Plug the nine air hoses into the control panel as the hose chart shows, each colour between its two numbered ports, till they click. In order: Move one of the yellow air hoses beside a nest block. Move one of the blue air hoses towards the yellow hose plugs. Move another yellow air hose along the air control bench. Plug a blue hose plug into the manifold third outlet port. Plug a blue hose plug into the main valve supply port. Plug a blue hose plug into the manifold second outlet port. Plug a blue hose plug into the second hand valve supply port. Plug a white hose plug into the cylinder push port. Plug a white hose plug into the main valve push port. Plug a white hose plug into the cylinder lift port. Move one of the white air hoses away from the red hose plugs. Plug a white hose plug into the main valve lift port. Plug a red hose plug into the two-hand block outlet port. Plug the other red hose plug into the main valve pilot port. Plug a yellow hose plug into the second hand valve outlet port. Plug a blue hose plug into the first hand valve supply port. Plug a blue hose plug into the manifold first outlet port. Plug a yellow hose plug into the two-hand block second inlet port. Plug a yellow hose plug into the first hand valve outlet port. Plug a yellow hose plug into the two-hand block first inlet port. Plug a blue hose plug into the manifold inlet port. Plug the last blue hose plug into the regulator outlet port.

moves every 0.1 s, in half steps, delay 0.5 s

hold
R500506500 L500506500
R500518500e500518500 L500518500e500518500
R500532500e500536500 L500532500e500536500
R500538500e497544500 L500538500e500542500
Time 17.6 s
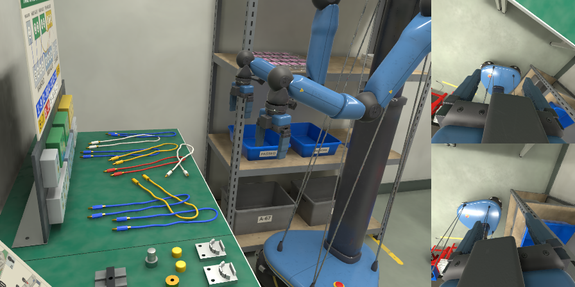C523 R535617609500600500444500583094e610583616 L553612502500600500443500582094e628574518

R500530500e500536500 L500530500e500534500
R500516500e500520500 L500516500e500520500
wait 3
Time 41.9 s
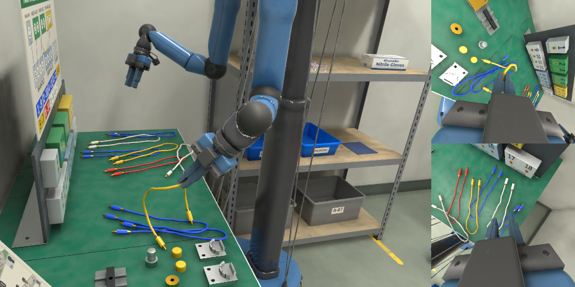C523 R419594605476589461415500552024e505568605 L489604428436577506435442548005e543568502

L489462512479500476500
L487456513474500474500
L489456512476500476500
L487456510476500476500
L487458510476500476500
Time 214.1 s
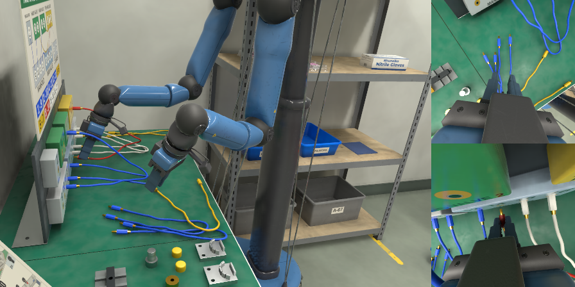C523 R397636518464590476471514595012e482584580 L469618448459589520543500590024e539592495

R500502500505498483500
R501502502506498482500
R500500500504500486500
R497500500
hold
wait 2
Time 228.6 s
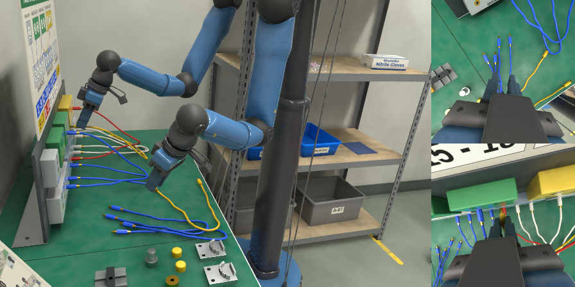C523 R397608517460591488471500596011e478580574 L469618448459589520543500590024e539592495

R498500501500500497500
R497502502
R498502501500500497500
hold
hold
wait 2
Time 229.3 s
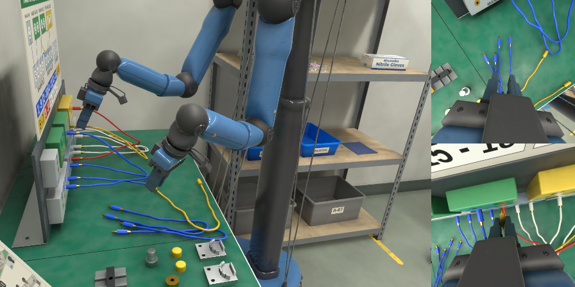C523 R397608517460591488471500596011e478580574 L469618448459589520543500590024e539592495

R500498500
hold
R503498500500498500500
hold
R500498500
R496498498
R493498498
R493500498
R490500497
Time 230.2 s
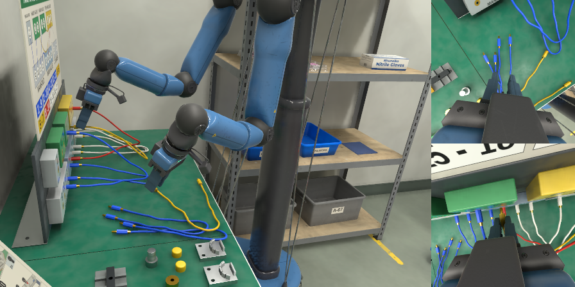C523 R397608518462592488471500596011e477580574 L469618448459589520543500590024e539592495

R489498496
R486498496
R483496495500500503500
R482496494
R479496493499500506500
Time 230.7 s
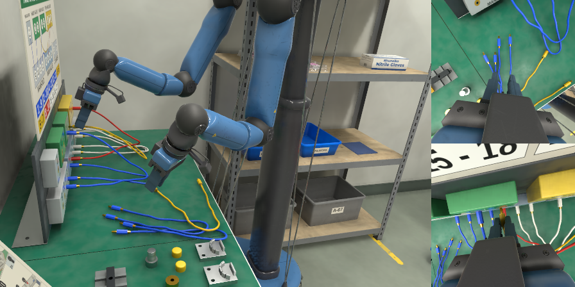C523 R396608517462592488470500596011e476579573 L469618448459589520543500590024e539592495

R477496493
R475494491
R478494492
hold
R489496496
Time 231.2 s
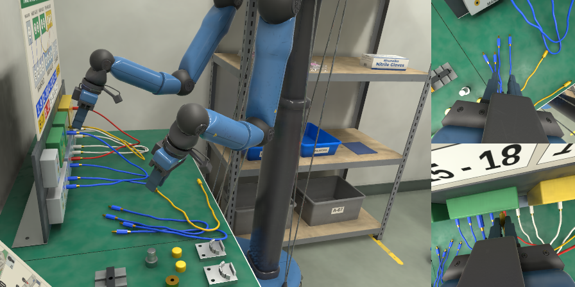C523 R394608517463592489470500596011e474578572 L469618448459589520543500590024e539592495

R497496500497500505500
R503496500
R507498502498500501500
hold
hold
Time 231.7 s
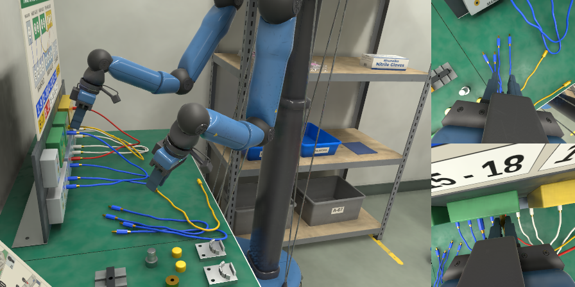C523 R393608516463592489470499596011e473577571 L469618448459589520543500590024e539592495

R506496501502500499513
hold
R507496502500500500500
hold
hold
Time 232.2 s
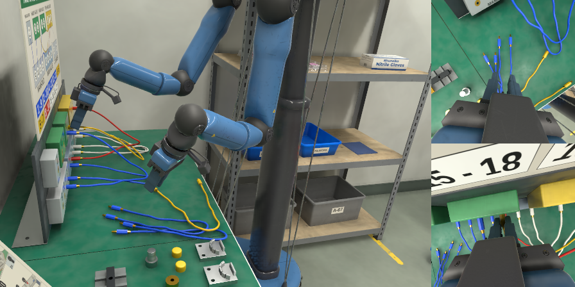C523 R393608516461591488471500596011e475578572 L468618447459589520543500590024e539592495

hold
R502496499 L494504502500498500500
R512480503 L480514513500496500500
R530468509 L464528526499492498505
R562470520 L447542540499488498500
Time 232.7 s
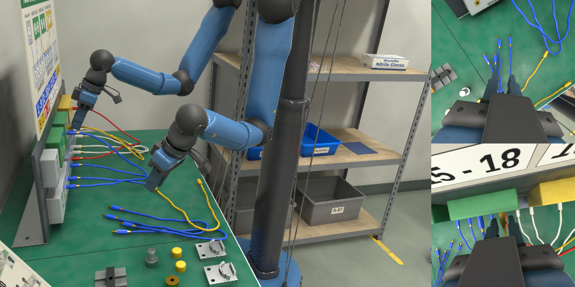C523 R394608517461591488471500596024e475578572 L469618448459589520543500590024e539592495

R583478531 L436552548499486498508
R589486542500496500500 L431554552499486498500
R579492555500492500500 L430554550499486498500
R554498575500486500500 L438548544499488498500
R529504592500480500500 L451538534500490500500
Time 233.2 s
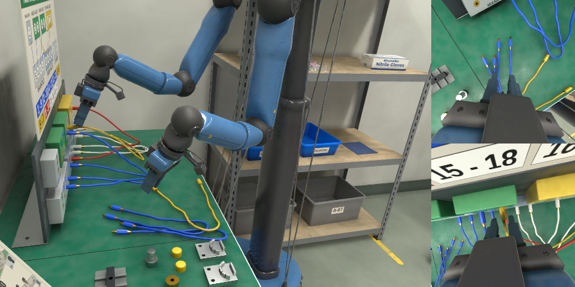C523 R397604517461591488471500596024e476579573 L464621450459589518540500592024e540592496

R512506598500476500500 L472522520
R504506602501474502500 L491510507500498500503
R501506601501474502500
R503508600500476500500
R503514597498476501500
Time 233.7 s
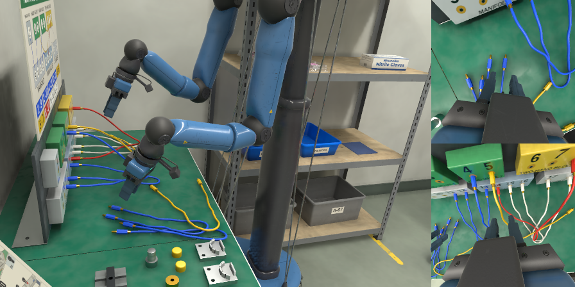C523 R418600531461591485464500593024e491588585 L447636463459591512528500596032e538592497

R502520596500476503500
R500528597501476502500
R502532596501476502500
R502534593500476500500
R502536593500478500500
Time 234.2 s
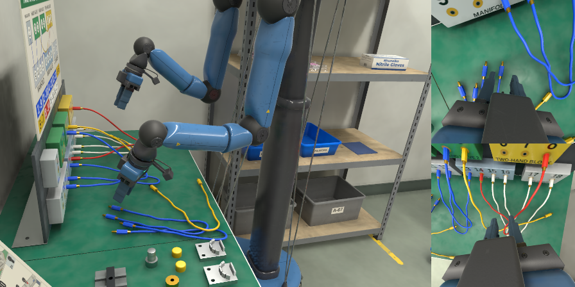C523 R420601558465591476443500582024e502591599 L443639466459591511526500597035e537592497

R501538594501478502500
R500536587501478502500
R501528568500482500500
R500518546500488500500
R501508520
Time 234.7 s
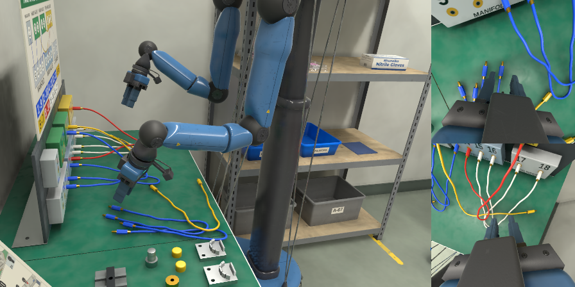C523 R420609584471590467425501567024e509592603 L443639466459591511526500597035e537592497

R501502504
hold
hold
L496512498500500500489
L490526497
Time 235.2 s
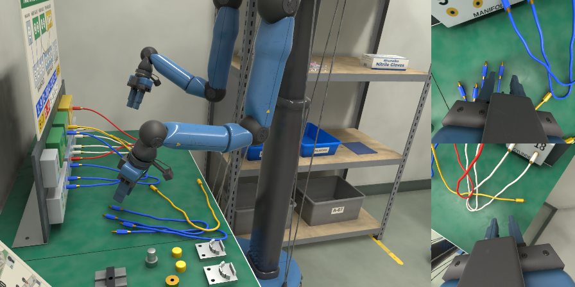C523 R420617605476589461415500552024e506592605 L443639466459591511526500597035e537592497

L489534499
L487536500
L490532500
L493524501
L498514501
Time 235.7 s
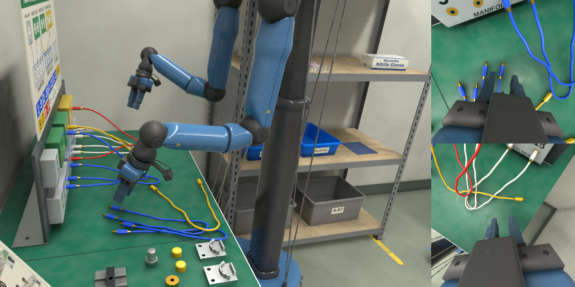C523 R421618605477589461415500552024e506592605 L442640466459591511526500597035e537592497

L500504500
hold
L500498500500500500476
hold
hold
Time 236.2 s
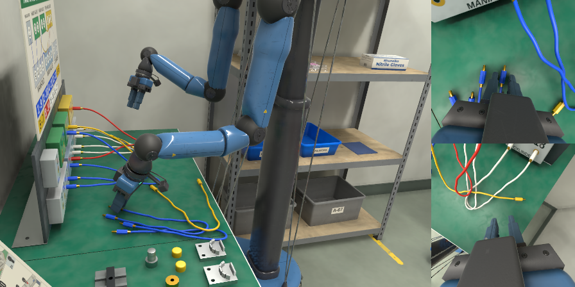C523 R420618605477589461415500552024e506592605 L440649466459591511526499597024e535592495

hold
hold
hold
L500498500
L500482500
L498460501500496500500
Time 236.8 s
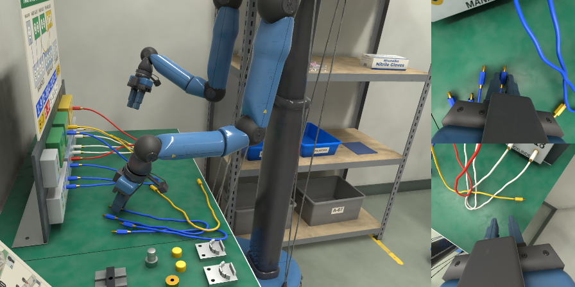C523 R420618605477589461415500552024e506592605 L439650466459591511526500597012e534592495

L492436506500490500500
L484418512500482500500
L477416516500474500500
L474420518500470500500
L472424520500468500500
L469424519500466500500
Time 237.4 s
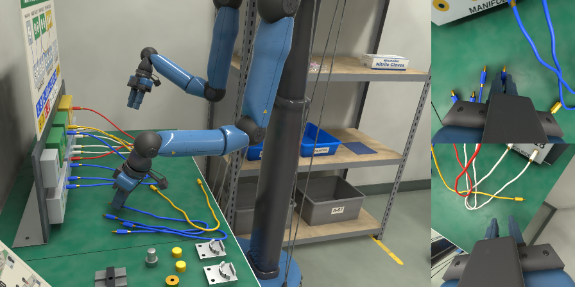C523 R420618605477589461415500552024e506592605 L439646466459591511524500597011e535592496

L469424519502466499500
L465426517501468502500
L448444508501474502500
L432468498500480500500
L432490488500488500500
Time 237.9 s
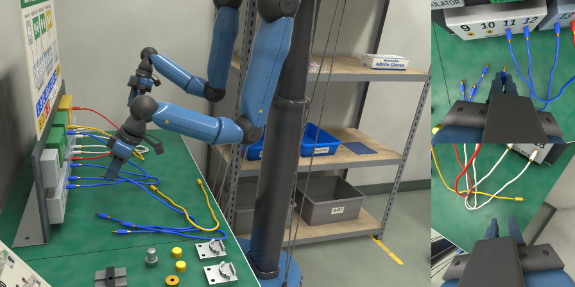C523 R420618605477589461415500552024e506592605 L433623470458591500500500600011e531591496

L442502485
L463504489500500500500
L483500495
L496498498
hold
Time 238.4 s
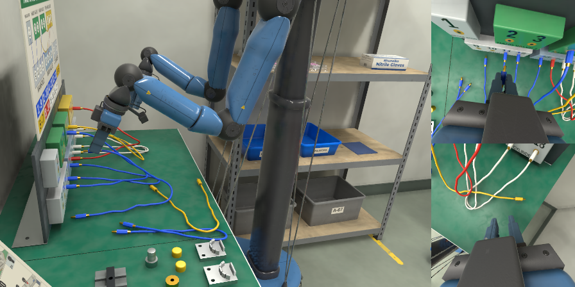C523 R421617605476589461415500552024e506592605 L420607473459590489473500596011e515588494

hold
hold
L496500498
L493498498
L490498497
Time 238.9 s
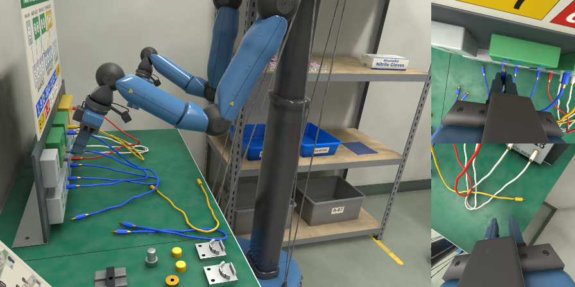C523 R420618605477589461415500552024e506592605 L411608471459591488471500596011e508585493

L490498497
L490500497
L489500496
L486498496
L483498495
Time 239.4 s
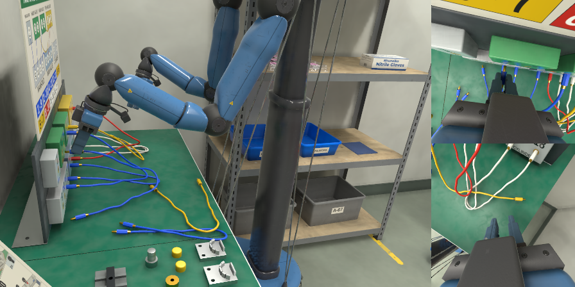C523 R420618605477589461415500552024e506592605 L410608470459591488471500596011e507584492

L482496494
L482496494498500504500
L478496492
L475496491
L475496491498500507500
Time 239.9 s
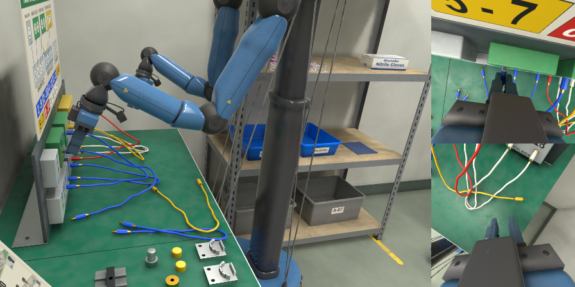C523 R421617605476589461415500552024e506592605 L408608470460591488471500596011e504583492

L479494493
L486496496
L496496498498500504500
L502496499
L506498501
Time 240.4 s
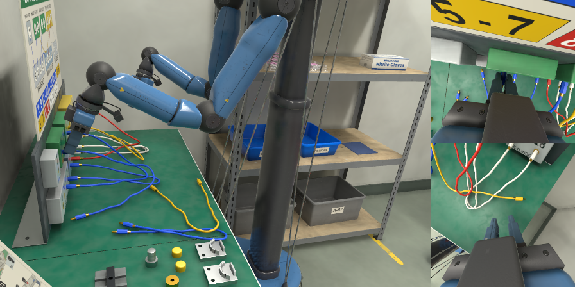C523 R421617606476589461415500552024e506592605 L406608469461591488471500596011e502582491

hold
L504496502500500500500
hold
hold
L506498501500500500513
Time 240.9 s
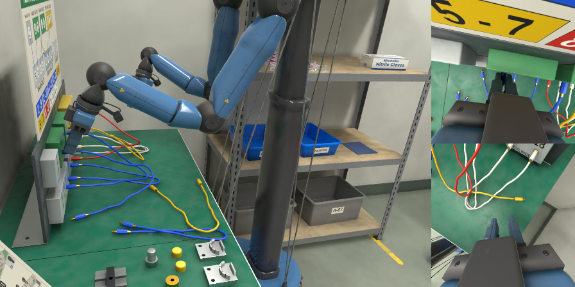C523 R420618605477589461415500552024e506592605 L406608469460591488471500596011e503583492

hold
hold
hold
L504496502
L511482504
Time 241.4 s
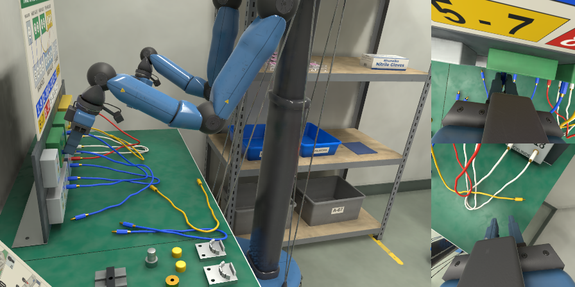C523 R420618605477589461415500552024e506592605 L406608469459591488471500596011e503583492

L525468509
L555468518
L583478524
L590496513500492500500
L575518494502484499500
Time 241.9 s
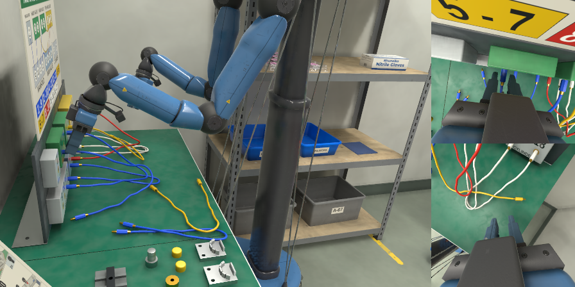C523 R421618605477589461415500552024e506592605 L408607469459591488471500596024e504583492

L530542464502476499500
L484562438500472500500
L465574433500472500500
L467580442500474500506
L476586457500480500500
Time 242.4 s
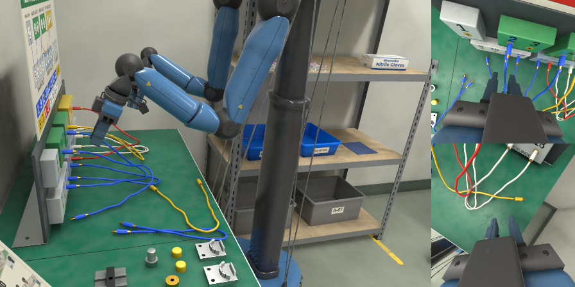C523 R421618605477589461415500552024e506592605 L425602473460590486467500595024e515588494

L487592474500488500510
L493584485498494501500
L495570491498496501500
L496544495
L499520498
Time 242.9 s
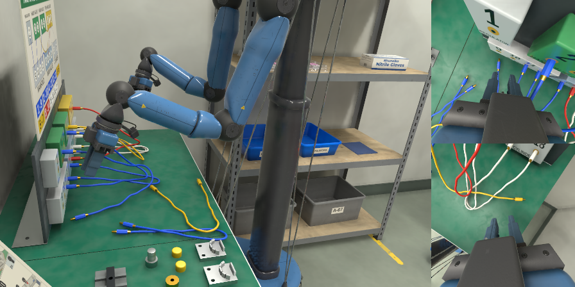C523 R420618605477589461415500552024e506592605 L421621458465591477446500584024e517588493

hold
hold
hold
hold
L498514497500498500490
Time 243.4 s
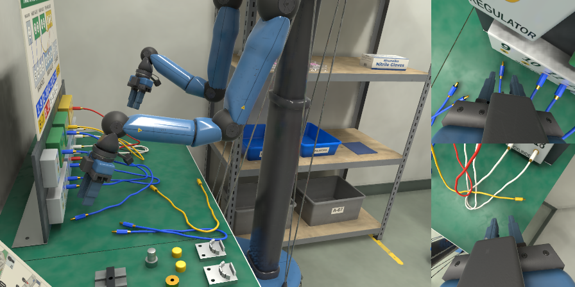C523 R420618605477589461415500552024e506592605 L420639455466591475442500581034e516588492

L494528492
L493534491500498500500
L491536492
L492532493
L496524495
